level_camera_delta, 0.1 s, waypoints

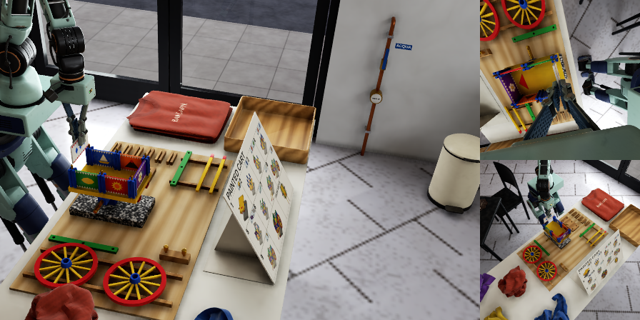R -386 828 1260, -1 100 0, -98 -1 19, 3. Base. Camera 1070, 4 57 82, 100 -7 0

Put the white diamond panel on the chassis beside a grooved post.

R501505499500499499497 B500500500
